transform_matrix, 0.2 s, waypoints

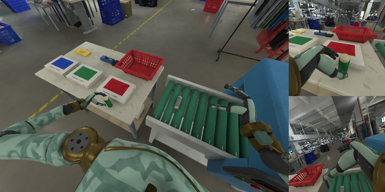R 414 -127 1139, 38 88 -30, 91 -30 29, 81, tips 13 -10 103, 18 89 104, 3 90 105. L 283 405 901, 43 -58 -69, -80 -59 0, 56, tips 13 -5 105, 18 -73 105, 3 -74 106. Camera 115 33 1436, 49 25 -84, 45 -89 0
right matrix: -0.167 0.909 0.381 0.414 0.380 -0.297 0.876 -0.127 0.910 0.291 -0.296 1.139; gripper: 0.081; thumb: 0.013 -0.010 0.103; index: 0.018 0.089 0.104; middle: 0.003 0.090 0.105
left matrix: 0.414 -0.804 0.427 0.283 -0.555 -0.595 -0.581 0.405 0.722 0.003 -0.692 0.901; gripper: 0.056; thumb: 0.013 -0.005 0.105; index: 0.018 -0.073 0.105; middle: 0.003 -0.074 0.106

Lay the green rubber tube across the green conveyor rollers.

right matrix: -0.169 0.909 0.381 0.414 0.379 -0.297 0.876 -0.127 0.910 0.292 -0.294 1.139
left matrix: 0.415 -0.804 0.426 0.289 -0.556 -0.595 -0.581 0.395 0.720 0.004 -0.694 0.891; index: 0.018 -0.074 0.105
